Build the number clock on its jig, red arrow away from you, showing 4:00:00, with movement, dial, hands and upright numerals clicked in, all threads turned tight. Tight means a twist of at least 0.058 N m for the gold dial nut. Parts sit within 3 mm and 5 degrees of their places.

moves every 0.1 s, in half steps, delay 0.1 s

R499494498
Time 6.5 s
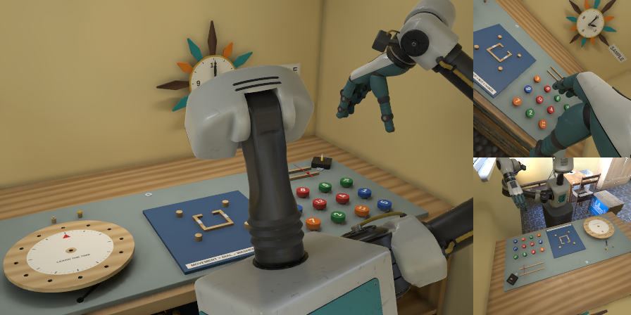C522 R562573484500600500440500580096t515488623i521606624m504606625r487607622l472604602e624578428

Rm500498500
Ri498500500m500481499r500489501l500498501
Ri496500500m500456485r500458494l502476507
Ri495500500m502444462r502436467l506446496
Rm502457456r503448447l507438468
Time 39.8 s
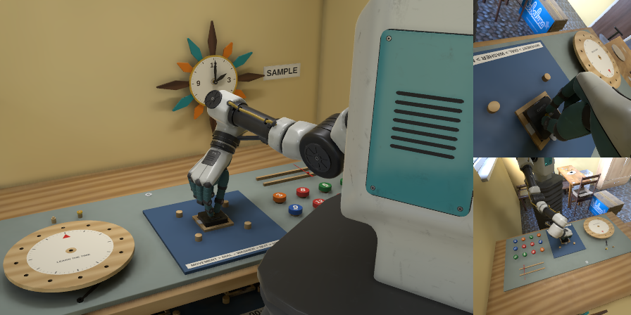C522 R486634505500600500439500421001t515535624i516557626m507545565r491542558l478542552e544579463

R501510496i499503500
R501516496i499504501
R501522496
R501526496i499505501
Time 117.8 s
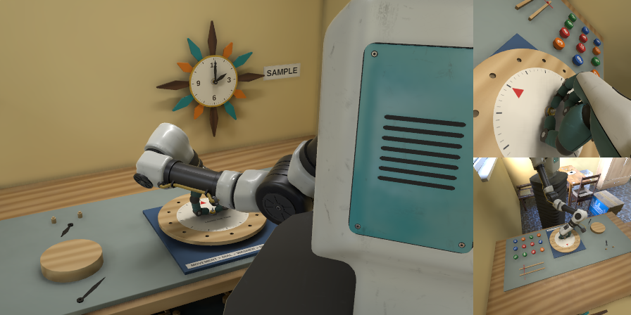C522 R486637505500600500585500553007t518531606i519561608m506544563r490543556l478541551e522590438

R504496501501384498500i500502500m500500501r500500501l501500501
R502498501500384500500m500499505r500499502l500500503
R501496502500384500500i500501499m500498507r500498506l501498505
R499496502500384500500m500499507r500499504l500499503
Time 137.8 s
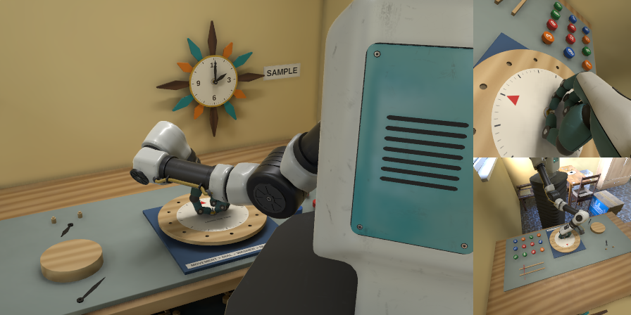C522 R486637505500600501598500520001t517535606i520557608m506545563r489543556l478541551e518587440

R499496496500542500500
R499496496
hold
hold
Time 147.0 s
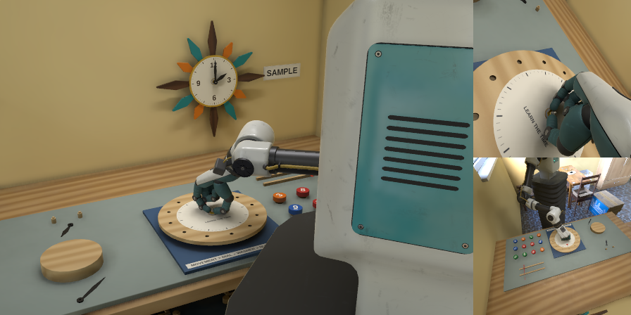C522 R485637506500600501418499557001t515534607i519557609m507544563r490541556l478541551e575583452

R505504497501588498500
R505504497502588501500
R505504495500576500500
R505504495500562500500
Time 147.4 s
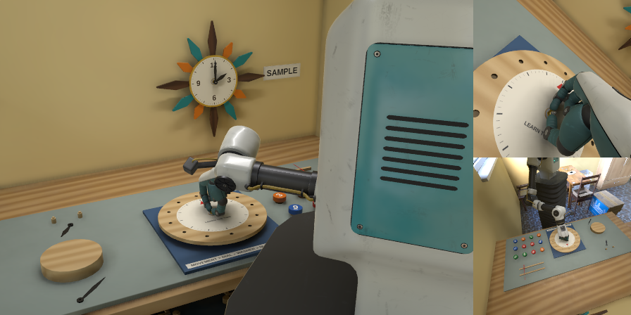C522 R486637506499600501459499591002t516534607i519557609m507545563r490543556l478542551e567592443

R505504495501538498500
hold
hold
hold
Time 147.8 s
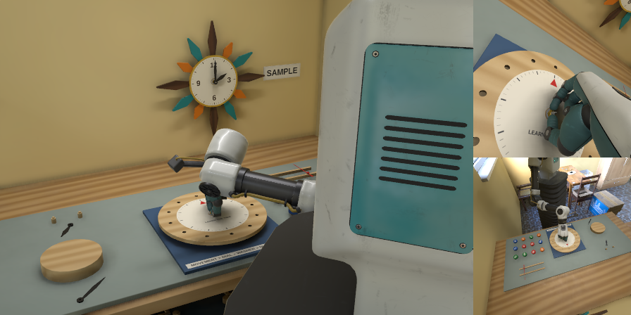C522 R486637506500600501479499598002t514534607i519557609m507545563r490543556l478542551e560596438

R505500497t504512494i502488493
R505494497t499500500i500499500
R505474495t500498500i500502500
R505452495t500495500i500504500
R501440496t501494500i499508499m500499503r500499502l500499501
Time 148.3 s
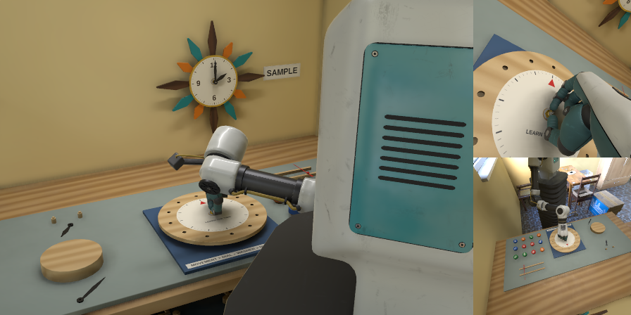C522 R486634506500600501480500598003t514534607i519557609m507545563r490543556l478542551e560596439

R501444498t502497500i499506499m500499506r500496503l501497503
R499464498t502500500r500499505l500499504
Rt502501500m499500506r500499504l501498504
Rm499500506r500500507l501499506
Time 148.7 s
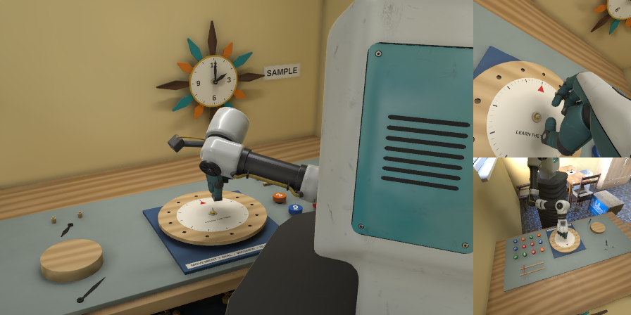C522 R486626505500600501480499598009t516530607i518564608m507544568r490541559l478540554e561594443

Ri500499500m500499505
Ri500499500m500500502
Rt501500500m500500502
Rm500500501r500500501
R498498499
hold
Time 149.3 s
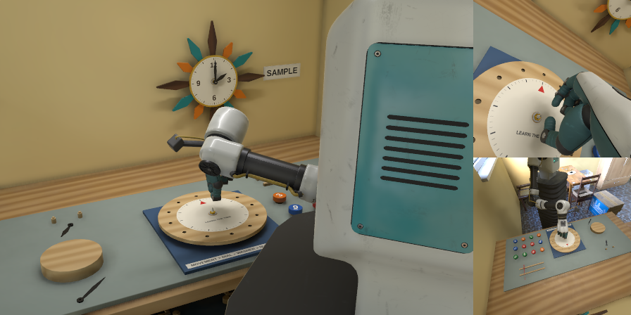C522 R486626506500600501480499598009t517530607i518564608m506544574r490540566l479539559e561594443

hold
hold
B500500501
B504498510
B511494526
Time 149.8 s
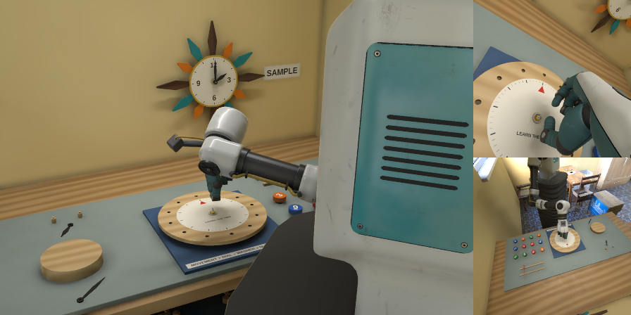C522 R486626506500600501480499598008t518530607i518564608m506543574r490540566l479539559e561594443

B520491544
B526488557
B530487565
B530486566
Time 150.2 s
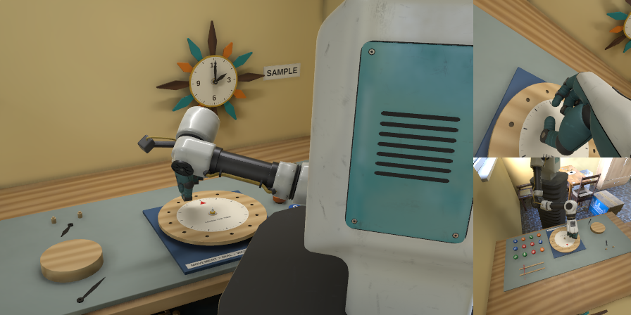C522 R465626504500600501469499595008t518530607i518564608m506543574r490540566l479539559e545594450

B528488562
B522490550
B515494533
B506497515
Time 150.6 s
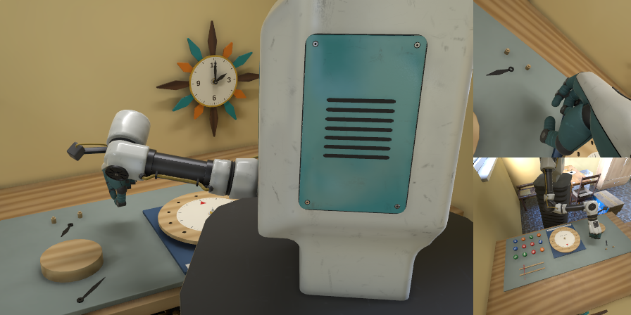C522 R430627499501600501453500588008t518530607i518564608m506543574r490540566l479539559e520594459

hold
hold
hold
hold
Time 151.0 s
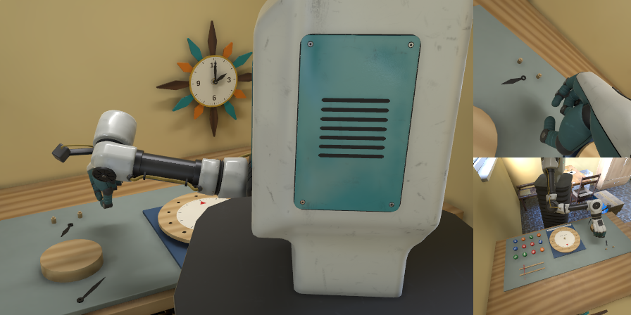C522 R426626496500600501451499587008t518530607i518564608m506543574r490540566l479539559e517594460

hold
R496498499
hold
hold
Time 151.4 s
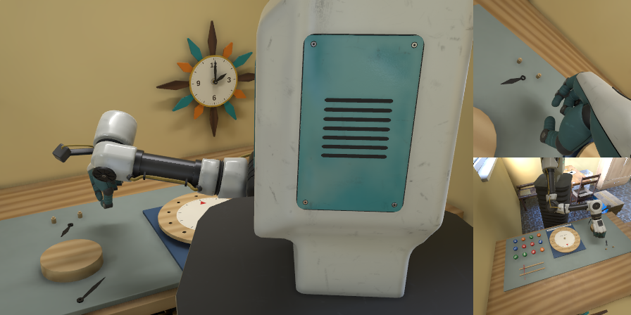C522 R426626497500600501451500587008t518530607i518564608m506543574r490540566l479539559e516594460

hold
R487498503500480500500
R473500509500458500500
R459502513500438500500
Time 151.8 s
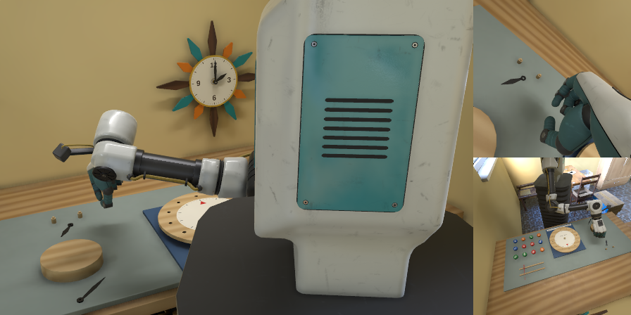C522 R425626497500600501448499585008t518530607i518564608m506543574r490540566l479539559e516593460

R454504516500430500500
R452502516499424502500
R452502516498424501500
R450500515499424502500
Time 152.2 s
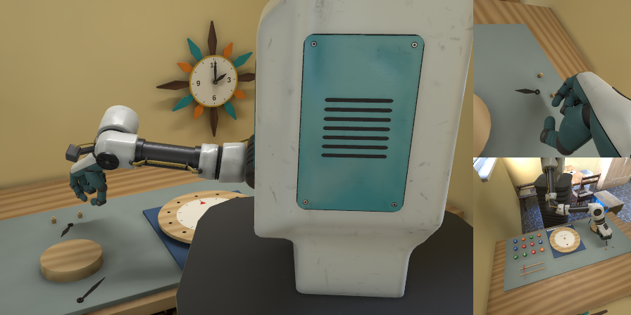C522 R417627500500600501416500554008t518530607i518564608m506543574r490540566l479539559e515588468

R449502517500424500500
R451502517500426500500
R454506514500428500500
R464524509499446502500
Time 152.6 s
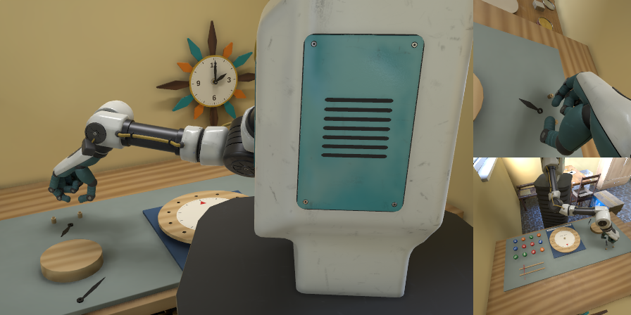C522 R407628504501600500400501506008t518530607i518564608m506543574r490540566l479539559e504582472

R479542502499466502500
R494538498500484500500
R501516498502494501500
hold
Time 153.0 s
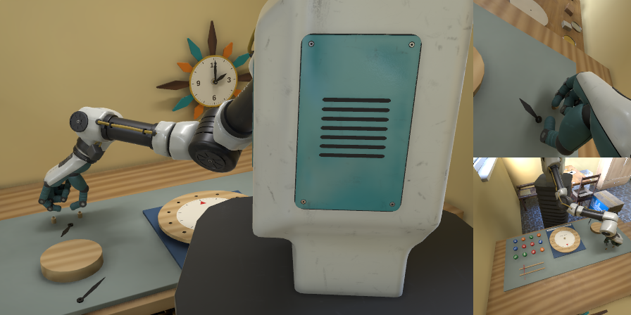C522 R402635505500600499402500478008t518530607i518564608m506543574r490540566l479539559e491579469

hold
hold
hold
R505524497
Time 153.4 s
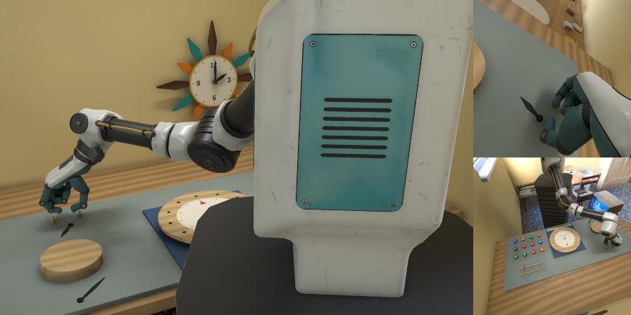C522 R402636506500600500402500478008t518530607i518564608m506543574r490540566l479539559e491579469

R507550498499502502500
R507552498
R502528499
hold
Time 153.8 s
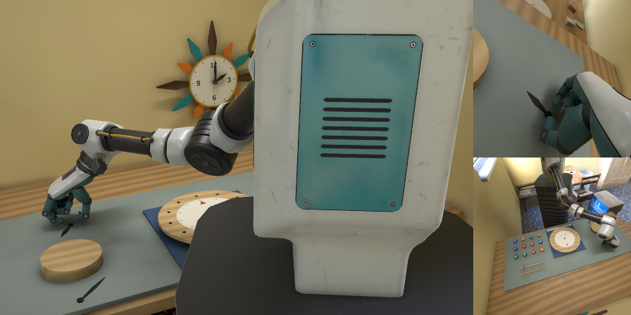C522 R402643506500600500402499479008t518530607i518564608m506543574r490540566l479539559e489579467

R503500497
hold
hold
Rt500505500i501495500
hold
